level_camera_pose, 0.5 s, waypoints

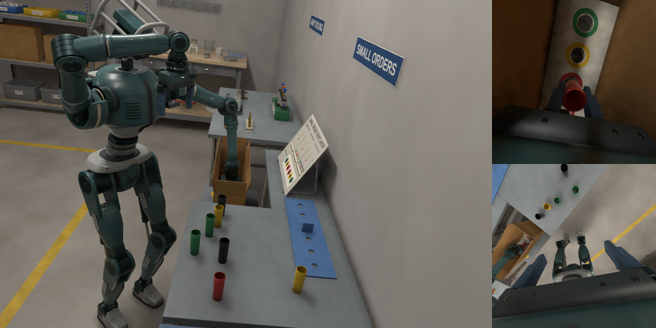R -184 384 1128, 0 100 0, -57 0 -82, 110. L 31 1039 1710, 1 97 25, 100 -1 1, 33. Base. Camera 1685, 5 44 90, 99 -12 0
R454596532500600500443500418110 L508760678501597525600499501033 B500500500

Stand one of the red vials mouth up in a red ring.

L507761677501597525600499501000
